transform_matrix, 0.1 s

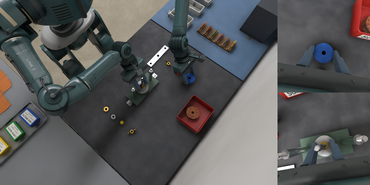R 455 -10 51, 49 -1 -87, -1 -100 0, 33. L 593 174 18, 50 -1 -86, -1 -100 1, 49. Base. Camera 677 -271 864, -24 26 -94, 76 65 -2
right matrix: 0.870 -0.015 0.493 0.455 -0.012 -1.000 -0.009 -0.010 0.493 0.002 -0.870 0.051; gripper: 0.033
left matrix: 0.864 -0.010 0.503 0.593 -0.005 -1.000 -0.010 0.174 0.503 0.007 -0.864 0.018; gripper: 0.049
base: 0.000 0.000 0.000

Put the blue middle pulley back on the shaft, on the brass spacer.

right matrix: 0.870 -0.014 0.492 0.455 -0.012 -1.000 -0.007 -0.010 0.492 0.000 -0.871 0.062
left matrix: 0.864 -0.010 0.503 0.593 -0.006 -1.000 -0.010 0.174 0.503 0.006 -0.864 0.029; gripper: 0.039
